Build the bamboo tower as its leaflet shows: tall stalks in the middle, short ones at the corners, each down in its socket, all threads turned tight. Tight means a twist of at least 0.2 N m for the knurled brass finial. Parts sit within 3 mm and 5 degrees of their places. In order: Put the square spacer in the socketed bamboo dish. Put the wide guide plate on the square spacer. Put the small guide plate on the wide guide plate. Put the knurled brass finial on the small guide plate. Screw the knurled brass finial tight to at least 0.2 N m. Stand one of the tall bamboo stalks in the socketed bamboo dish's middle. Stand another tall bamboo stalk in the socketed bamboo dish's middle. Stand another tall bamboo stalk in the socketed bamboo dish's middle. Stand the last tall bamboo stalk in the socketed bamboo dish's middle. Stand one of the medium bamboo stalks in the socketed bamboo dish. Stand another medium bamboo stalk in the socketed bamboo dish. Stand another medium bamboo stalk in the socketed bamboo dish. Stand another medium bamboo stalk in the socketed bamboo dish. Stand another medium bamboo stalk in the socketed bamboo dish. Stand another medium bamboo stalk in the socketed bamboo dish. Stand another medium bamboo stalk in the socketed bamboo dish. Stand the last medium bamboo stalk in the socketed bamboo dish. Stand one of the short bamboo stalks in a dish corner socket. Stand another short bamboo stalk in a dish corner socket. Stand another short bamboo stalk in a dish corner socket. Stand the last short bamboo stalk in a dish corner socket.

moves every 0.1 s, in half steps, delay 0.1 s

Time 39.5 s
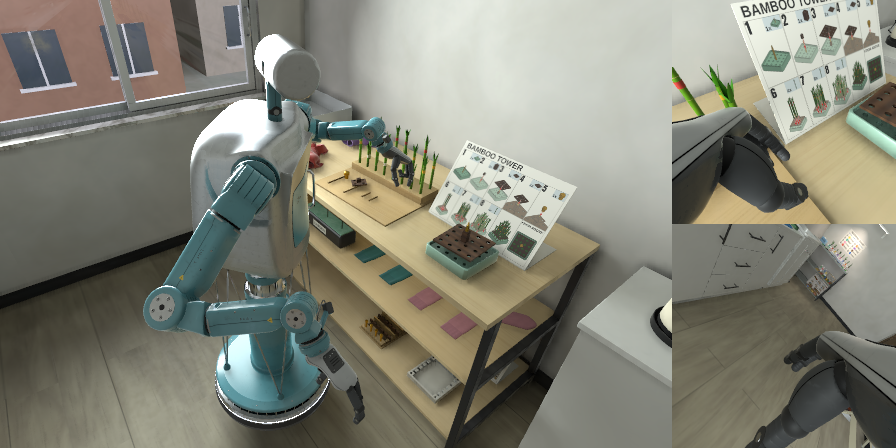C535 R509706382500600500573500431096t515488623i521606624m504606625e419668407 L565686587507583444409482462020t515478624i515429625m506457574e479660639

L441518594498514493500e397514487
L439520595499514492500e404516478
L438520594498514490500
L438522591497514487500
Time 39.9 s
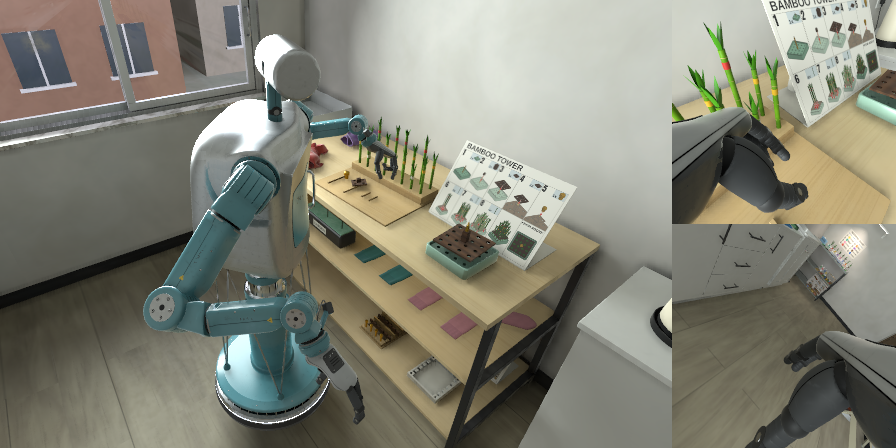C535 R509706382500600500573500431096t515488623i521606624m504606625e419668406 L552690607505581442405487473020t515478624i515429625m506457574e457662637

L439522590497514485500
L439522590498514483500
L440524591498514483500
L443524591498514483500
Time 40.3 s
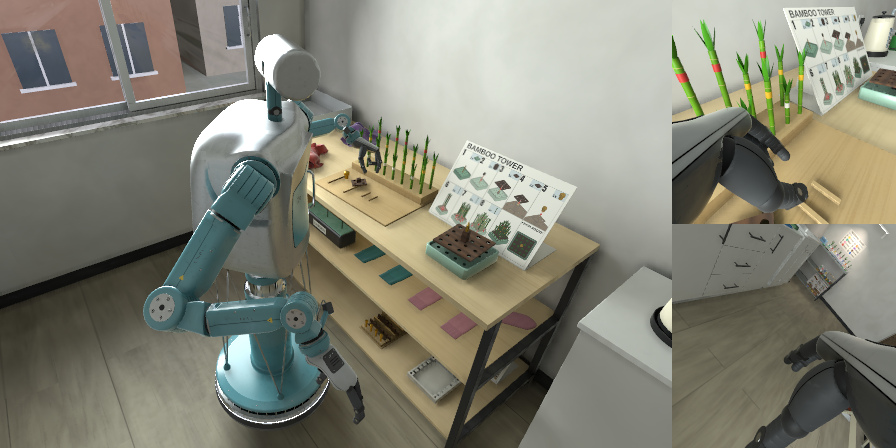C535 R509706382500600500573500431096t515488623i521606624m504606625e419668407 L539694626509579440402498482020t515478624i515429625m506457574e444665630

L450522589498512483500
L461522579500512487500
L476524563500510490500
L491524539
